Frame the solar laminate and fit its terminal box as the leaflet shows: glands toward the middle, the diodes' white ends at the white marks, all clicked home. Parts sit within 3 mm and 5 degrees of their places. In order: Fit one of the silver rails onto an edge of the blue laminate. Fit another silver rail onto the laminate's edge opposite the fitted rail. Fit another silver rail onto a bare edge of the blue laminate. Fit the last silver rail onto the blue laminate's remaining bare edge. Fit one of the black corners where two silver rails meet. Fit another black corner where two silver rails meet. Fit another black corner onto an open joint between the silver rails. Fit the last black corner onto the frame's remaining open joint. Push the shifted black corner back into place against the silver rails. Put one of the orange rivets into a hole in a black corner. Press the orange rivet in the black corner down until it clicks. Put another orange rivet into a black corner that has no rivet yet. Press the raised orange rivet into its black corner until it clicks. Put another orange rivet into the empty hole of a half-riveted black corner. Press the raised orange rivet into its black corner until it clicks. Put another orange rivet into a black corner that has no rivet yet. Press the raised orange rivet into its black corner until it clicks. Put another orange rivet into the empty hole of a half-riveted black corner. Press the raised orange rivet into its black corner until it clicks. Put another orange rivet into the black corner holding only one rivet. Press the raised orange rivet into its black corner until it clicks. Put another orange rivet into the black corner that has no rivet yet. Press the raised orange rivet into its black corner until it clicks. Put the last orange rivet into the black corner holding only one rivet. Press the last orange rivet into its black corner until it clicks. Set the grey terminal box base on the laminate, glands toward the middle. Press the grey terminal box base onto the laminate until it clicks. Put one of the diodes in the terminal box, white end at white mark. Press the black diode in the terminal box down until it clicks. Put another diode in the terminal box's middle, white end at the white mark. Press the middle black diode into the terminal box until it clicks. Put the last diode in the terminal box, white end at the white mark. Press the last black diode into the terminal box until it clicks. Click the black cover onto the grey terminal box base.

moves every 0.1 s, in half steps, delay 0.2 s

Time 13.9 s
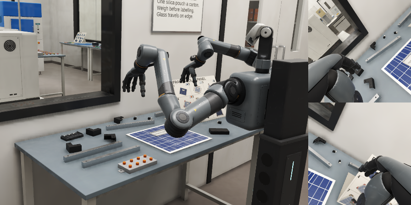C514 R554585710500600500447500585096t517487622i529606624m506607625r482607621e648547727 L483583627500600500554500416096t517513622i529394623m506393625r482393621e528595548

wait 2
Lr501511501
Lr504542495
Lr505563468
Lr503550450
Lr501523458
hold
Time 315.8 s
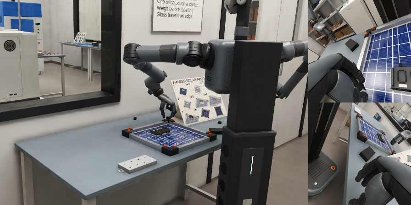C514 R662638718500600500405500468039t517519624i526575625m506574625r487540566e722523690 L525637712499600500401499515020t516471624i525436624m506434625r486457556e477541650

L462510419500554500500
L457512416500560500500t502492498m500506498
L460512418498556500500t502491498i500503500
L464510425498546500500t501490497i500503499m500507497
L472510442498532500500i500504499
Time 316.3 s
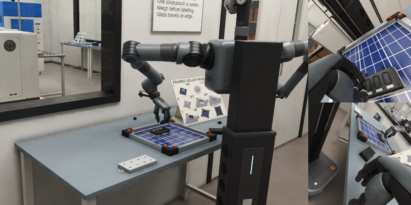C514 R662638718500600500405500468039t517519624i526575625m506574625r487540566e722523690 L515640692499600501417499556020t517471624i525436624m506434625r486457556e476538643

L482512462498518500500t500491498
L492510481
hold
hold
hold
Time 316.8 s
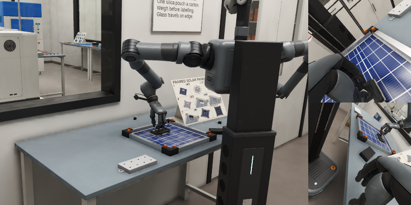C514 R662638718500600500405500468039t517519624i526575625m506574625r487540566e722523690 L510642681500600500431500572019t518471624i525436624m506434624r486457556e475536639

L498500502500506502500
L498502502500514502500
L500504502500518500500
L500506502500516500500
L498508502500510500500t499490497m500506498
L498510500
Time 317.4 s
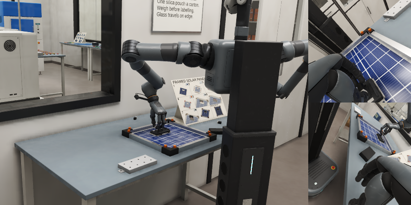C514 R662638718500600500405500468039t517519624i526575625m506574625r487540566e722523690 L509643681499600500437500578019t518471624i525436624m506434624r486457556e475537640

L500512498502502500500
L500512498
L500508500
L500504500
hold
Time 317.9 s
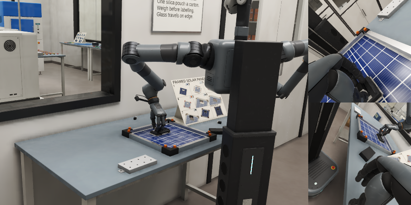C514 R662638718500600500405500468039t517519624i526575625m506574625r487540566e722523690 L509645681499600501441499581019t517471623i525436624m506434624r486457556e476539641

hold
hold
hold
hold
L498500498
hold
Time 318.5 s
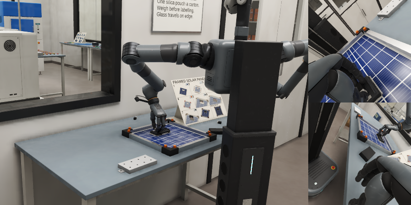C514 R662638718500600500405500468039t517519624i526575625m506574625r487540566e722523690 L509646681499600501441499581019t517470623i525437624m506434624r486457556e476540641

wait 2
Lt500496499i500501500m500504499
L498502500t501500500i500499500m500501500
Lt500501500m500499500
L500500500t500502500i500498500m500498500
L500498500t500502500i500497500m500498500
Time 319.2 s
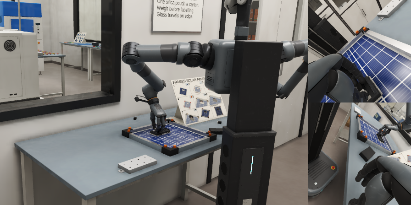C514 R662638718500600500405500468039t517519624i526575625m506574625r487540566e722523690 L509646681499600501441499581020t517471623i525437624m506433625r486457556e476540641

L500494500t500503500i500497500m500498500
L500484500t500505500i501494500m500496500r500502504
L502476498498500502500m500498500r500503506e498482498
L511480489496500504500r500502507e502484500
L522488480495500507500r500501506
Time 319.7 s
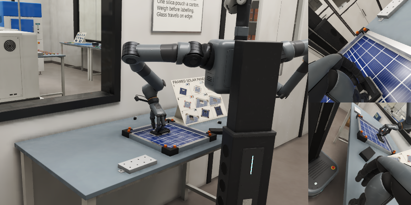C514 R662638718500600500405500468039t517519624i526575625m506574625r487540566e722523690 L509644681499600501441499581028t517475623i525432624m506429625r486458557e476539641

L524496478493500507500r500500504
L520502478495500507500r500500503
L513512487496500502500
L504520498
L500526502
